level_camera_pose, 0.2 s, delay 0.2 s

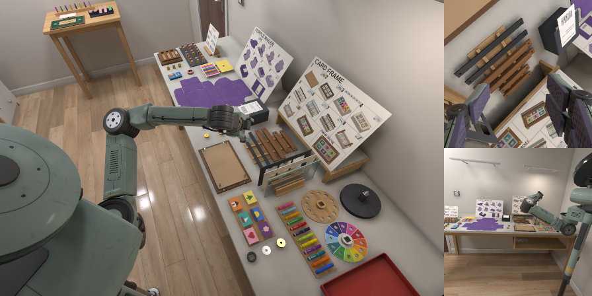R 70 683 650, 37 77 52, 11 -59 80, 67. Base. Camera 920, -3 77 63, 100 4 0
R517671412537577552511441580067 B500500500

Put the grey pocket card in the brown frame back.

R521671407528585545503452588043
